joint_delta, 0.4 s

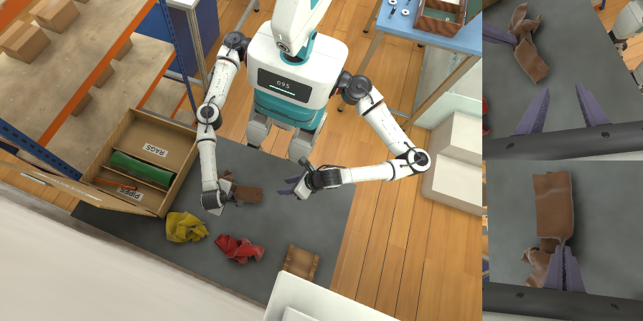R joints 82 -5 -89 28 -83 104 -60, 512 -52 839, -40 -2 -92, 92 6 -40, 2. L joints 66 61 -67 119 -84 71 -48, 401 144 896, 4 -49 -87, -98 16 -13, 50. Torso joints 327. Base. Camera 798 172 1983, -36 -20 -91, -44 90 -2

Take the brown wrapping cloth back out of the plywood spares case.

R493421494337483512414538 L498500499499499498499500 T502 B500500500
